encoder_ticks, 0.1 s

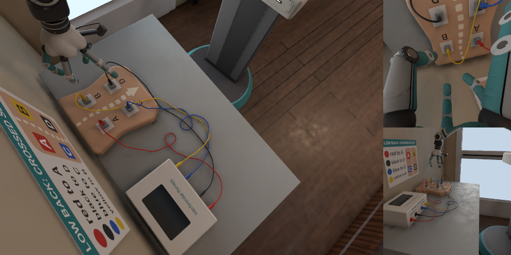R joints 16 53 67 6 50 -31, 756 -180 227, 18 3 -98, 96 20 18, 64, tips 0 -41 147, 113 -37 129, 24 32 147, -23 32 147, -113 -37 129. Torso joints 760. Base. Camera 835 265 804, -29 -10 -95, -64 76 11
2232,2654,2812,2116,2618,1691,64,0,-41,147,113,-37,129,24,32,147,-23,32,147,-113,-37,129,760,0,0,2048

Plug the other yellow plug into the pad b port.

2235,2568,2923,2118,2596,1684,65,0,-41,147,114,-37,128,24,33,147,-24,33,147,-112,-37,129,760,0,0,2048
